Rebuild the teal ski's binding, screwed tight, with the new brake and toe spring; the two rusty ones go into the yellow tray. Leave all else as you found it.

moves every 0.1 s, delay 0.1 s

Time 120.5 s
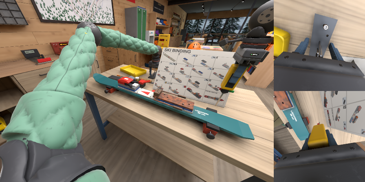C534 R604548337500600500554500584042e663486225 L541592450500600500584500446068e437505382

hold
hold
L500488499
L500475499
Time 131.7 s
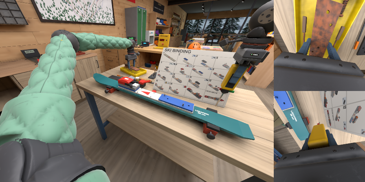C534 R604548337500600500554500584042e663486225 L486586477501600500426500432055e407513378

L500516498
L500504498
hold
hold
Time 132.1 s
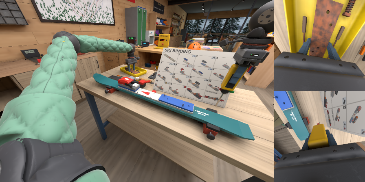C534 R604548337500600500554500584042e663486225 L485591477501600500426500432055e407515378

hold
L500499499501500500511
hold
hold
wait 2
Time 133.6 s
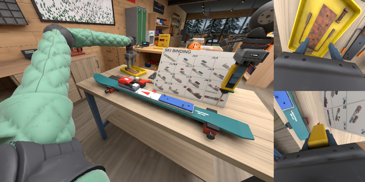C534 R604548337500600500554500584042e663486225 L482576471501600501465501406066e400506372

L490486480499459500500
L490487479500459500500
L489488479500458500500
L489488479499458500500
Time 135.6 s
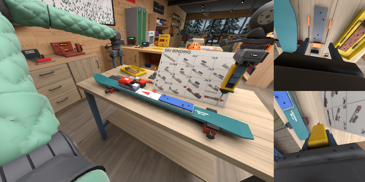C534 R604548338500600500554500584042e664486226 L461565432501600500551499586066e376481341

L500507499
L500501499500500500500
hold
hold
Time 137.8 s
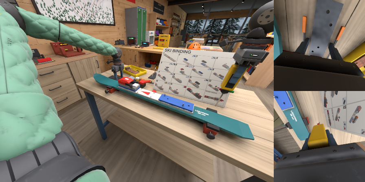C534 R604548338500600500554500584042e664486225 L460592432500600499549501587066e377489348

L500498498500500500460
L500498499500500500490
L500498499500500500490
L500497498500500500490
Le510498506
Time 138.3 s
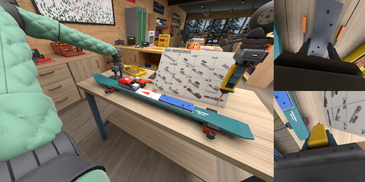C534 R604548338500600500554500584042e664486225 L460592432500600500549500587055e377489348

hold
hold
L500498499
hold
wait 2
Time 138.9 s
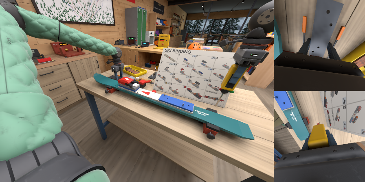C534 R604548338500600500554500584042e664486225 L460592432500600500549500587055e378489348

L500495498
L500490498
L501477499
L502463498500501500500
L506453492500506500500
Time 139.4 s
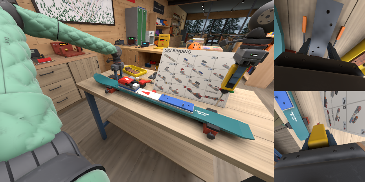C534 R604548337500600500554500584042e664486225 L460586432500600500549500587055e377486345

L512452484500513500500
L521456475500523500500e505489495
L527464468500530500500
L532471463500535500500
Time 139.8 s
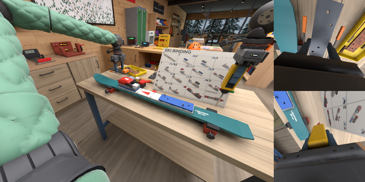C534 R604548338500600500554500584042e664486225 L467568425500600500569500572055e376482341

L534476461499537500500
L534481460499537500500
L535484458499539500500
L536487458500540499500
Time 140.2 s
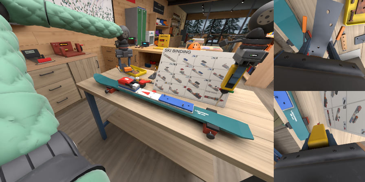C534 R604548338500600500554500584042e664486226 L481559408499600500597501525055e377481341

L536489458500539499500
L537491457499540500500
L537492457499540500500
L538494457499541499500
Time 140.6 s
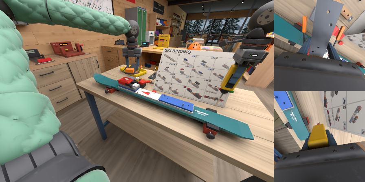C534 R604548338500600500554500584042e663486226 L497555391499600500594501467055e382480344

L538495456500541499500
L537497457500541500500
L537498457500541500500
L537500457499541499500
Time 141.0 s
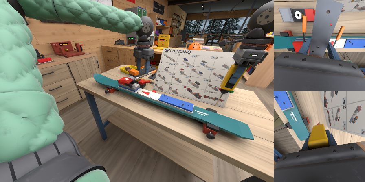C534 R604548338500600500554500584042e663486226 L512554373499600501558501418055e392476348

L537502457499540499500e536498519
L538504456499541500500e540498520
L537506457500540500500e544498519
L536510458500539499500
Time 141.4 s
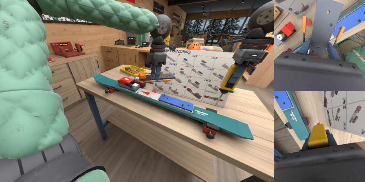C534 R604548338500600500554500584042e663486226 L528555356499600500501500400055e407474355

L535515460499538499500
L528521467499531500500e543510523
L521525475499523500500e536524529
L511523487500512499500e522524524
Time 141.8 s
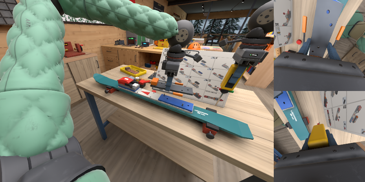C534 R604548338500600500554500584042e663486226 L541562341499600500452500412055e422477363

L503517495e512516515
L499507498e506507507
Le504504504
hold
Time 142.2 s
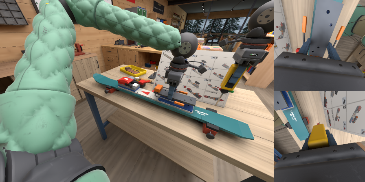C534 R604548338500600500554500584042e663486225 L543569338500600500446500416055e424481366

hold
L500499500
hold
L499499500
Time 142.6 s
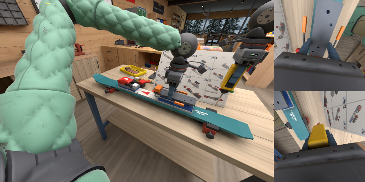C534 R604548338500600500554500584042e663486226 L543569339500600500447500415055e424481366

L499499500
hold
L500499500
hold
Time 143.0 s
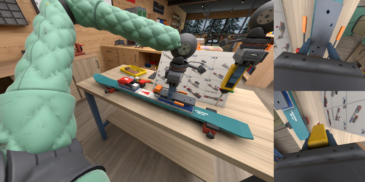C534 R604548338500600500554500584042e663486226 L543569339500600500447500415055e424481366

hold
L499499499
L499501498
L499503498
L499503498
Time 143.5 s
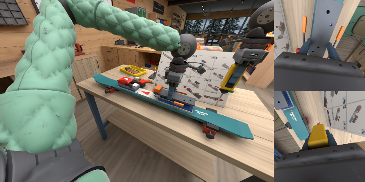C534 R604548338500600500554500584042e663486226 L543570339500600500447500415055e424481366

L499503499
L500504499
L500504499
L500503499
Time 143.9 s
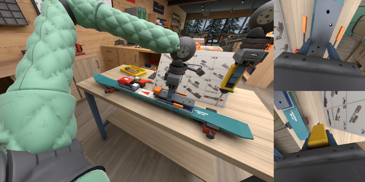C534 R604548338500600500554500584042e663486226 L543572339500600500447500415055e425482367

L500498499
hold
hold
L499498499
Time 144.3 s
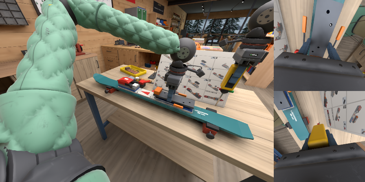C534 R604548338500600500554500584042e663486226 L543572339500600500447500415055e425481367

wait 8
L499498498
hold
L500498499
hold
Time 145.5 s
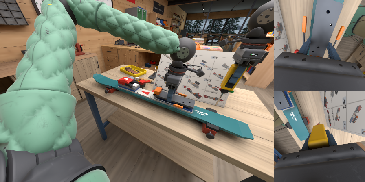C534 R604548338500600500554500584042e663486226 L543572338500600500447500415055e425481367

hold
L499499499
L499500500
hold
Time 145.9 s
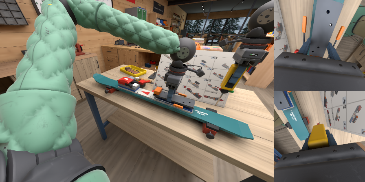C534 R604548338500600500554500584042e663486226 L543573339500600500447500415055e425481367

L499499498
hold
L500498498
L501498499
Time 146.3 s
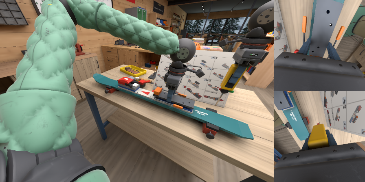C534 R604548338500600500554500584042e663486226 L543573338500600500447500415055e425481367

hold
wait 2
L500499499
L500501499
L500503499
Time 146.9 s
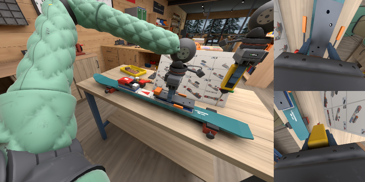C534 R604548338500600500554500584042e663486226 L543573339500600500447500415055e426481367

L500504499
L500503499
L500503499
L500502499
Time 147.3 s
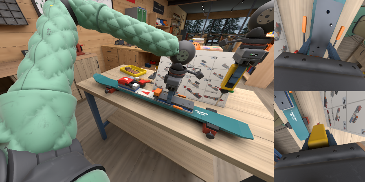C534 R604548338500600500554500584042e663486226 L543575339500600500447500415055e426482367

hold
hold
L500498499
hold
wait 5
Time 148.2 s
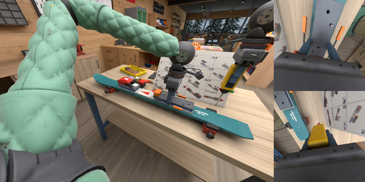C534 R604548338500600500554500584042e663486226 L543575339500600500447500415055e426482367

hold
L499499499500500500511
hold
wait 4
L500490499
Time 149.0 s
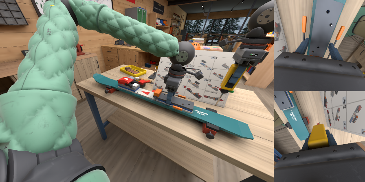C534 R604548338500600500554500584042e663486226 L543575339500600500447500415066e426482367

L500480500
L499467508500497500500
L499458517500493500500e489497495
L499456527500489499500
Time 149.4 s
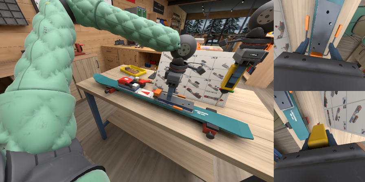C534 R604548338500600500554500584042e663486226 L543565341500600500449500414066e421479364

L499458535500486500500
L499461539500484500500
L500463540500483500500
L499466541500483500500
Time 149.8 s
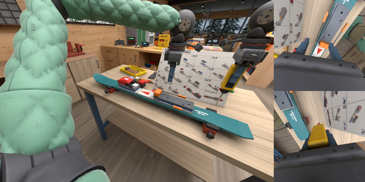C534 R604548338500600500554500584042e663486226 L543548357501600500469500405066e417476360

L499467543500482500500e504497499
L499468544501482500500e507498500
L499471545501481501500e510496500
L499473546501481501500e513498503
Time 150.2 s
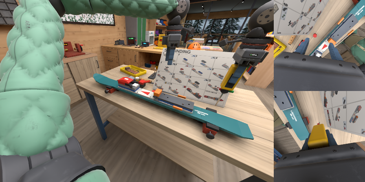C534 R604548338500600500554500584042e663486226 L542534376501600499495500400066e417474359

L499473547501481500500e513509512
L499476548501480500500e515511513
L499479550500479500500e519504509
L499482550500480500500e523499506
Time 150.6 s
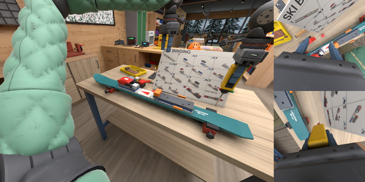C534 R604548338500600500554500584042e663486226 L542524397500600499525499403066e421476361

L499483550501479500500e525499506
L499487552501478500500
L500493553501478500500
L500502553501478500500e531514517
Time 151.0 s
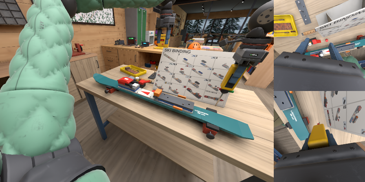C534 R604548338500600500554500584042e663486226 L541518419501600499554499416066e429476363

L500510551501479500500e529524523
L499522547501481500500e526525521
L499532540501484500500e524521518
L499541530501487500500e519521517
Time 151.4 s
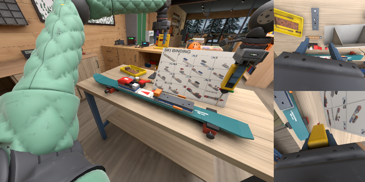C534 R604548337500600500554500584042e663486225 L541525441500600499576499435066e436483370

L500547521501491500500e514522516
L500552513501494500500e510524516
L500553507501496500500
L500554502
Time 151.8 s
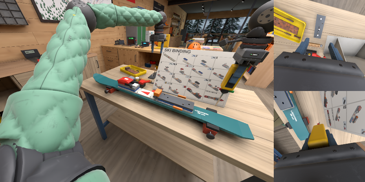C534 R604548337500600500554500584042e663486225 L541546450500600500584500446066e437491375

L500551499500500500500
L500539498
L500527498
L500512498
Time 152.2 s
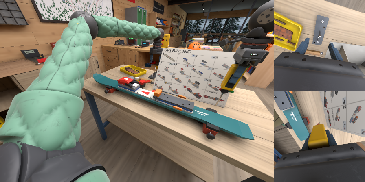C534 R604548337500600500554500584042e663486225 L541566450500600500584500446066e436497378

L500502498
hold
hold
hold
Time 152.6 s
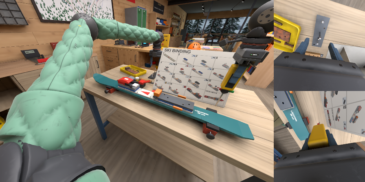C534 R604548337500600500554500584042e663486225 L541569450500600500584500446066e436498378

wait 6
L501498499
hold
hold
hold
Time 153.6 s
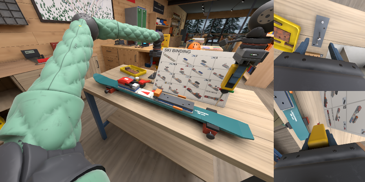C534 R604548337500600500554500584042e663486225 L541569450500600500584500446066e436498378

L500511498
L500526498501499500500
L500536499
L500537499
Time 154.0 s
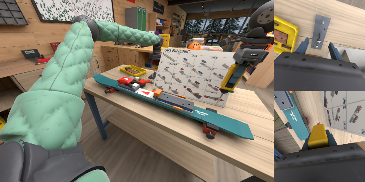C534 R604548337500600500554500584042e663486225 L541578450500600500585500447066e436501380

L499531499
L500524498
L500516498
L500511498
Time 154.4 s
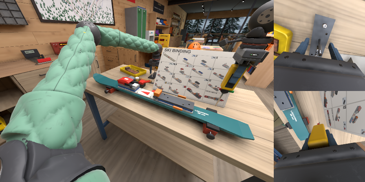C534 R604548337500600500554500584042e663486225 L541590450500600500585500447066e437505381

L500504499
hold
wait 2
L500498499500500500460
L500498499500500500460
